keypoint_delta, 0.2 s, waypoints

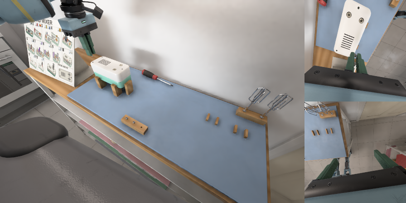R 445 128 47, -1 100 0, 91 0 -42, 110. L -254 222 476, 1 100 -1, -40 -1 -92, 8. Base. Head 25 48. Camera 425, 0 74 67, 100 0 0

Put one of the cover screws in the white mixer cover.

R500500500 L483513520504499509494499496 B500500500 E499500
